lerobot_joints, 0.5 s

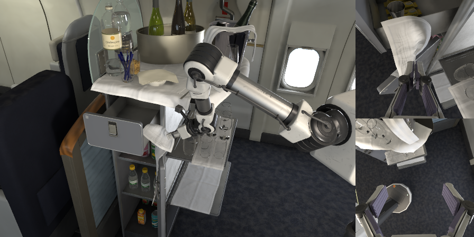R joints 170 10 71 12 -78 144, 551 -260 1542, 37 35 -86, 55 -83 -10, 96. L joints 130 39 125 14 54 146, 554 467 1037, 69 35 -63, 41 -91 -5, 2. Torso joints 783. Camera -370 947 1804, 73 -41 -55, -47 -88 2
{"right_j1.pos": 170.1, "right_j2.pos": 10.1, "right_j3.pos": 71.0, "right_j4.pos": 12.0, "right_j5.pos": -77.7, "right_j6.pos": 144.0, "right_grip.pos": 100, "left_j1.pos": 130.5, "left_j2.pos": 38.8, "left_j3.pos": 124.7, "left_j4.pos": 14.3, "left_j5.pos": 54.4, "left_j6.pos": 146.0, "left_grip.pos": 2, "t1.pos": 783.1}

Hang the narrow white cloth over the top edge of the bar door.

{"right_j1.pos": 170.2, "right_j2.pos": 10.2, "right_j3.pos": 71.1, "right_j4.pos": 12.0, "right_j5.pos": -77.7, "right_j6.pos": 144.0, "right_grip.pos": 100, "left_j1.pos": 110.9, "left_j2.pos": 28.8, "left_j3.pos": 117.5, "left_j4.pos": 6.9, "left_j5.pos": 59.6, "left_j6.pos": 164.7, "left_grip.pos": 6, "t1.pos": 783.1}
